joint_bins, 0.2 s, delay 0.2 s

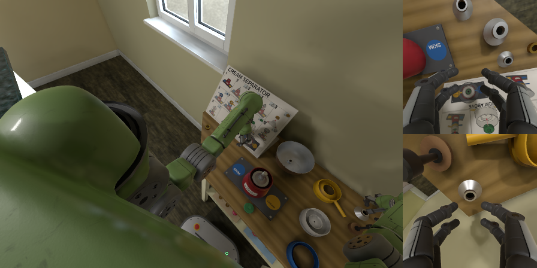R joints 25 35 15 37 150 80 88, 640 -491 827, 24 -24 -94, 70 71 0, 42, tips 18 -29 147, 18 29 147, -18 29 147, -18 -29 147. L joints -4 5 49 50 49 -132 -64, 558 164 893, -1 0 -100, 45 89 -1, 42, tips 18 29 147, 18 -29 147, -18 -29 146, -18 29 146. Torso joints 755. Base. Camera 91 42 1590, 44 34 -83, 61 -79 0

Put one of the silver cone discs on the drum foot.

128 124 138 122 128 129 128 86 128 128 128 128 128 128 128 128 128 128 128 128 142 153 103 113 115 150 112 84 128 128 128 128 128 128 128 128 128 128 128 128 125 128 128 128
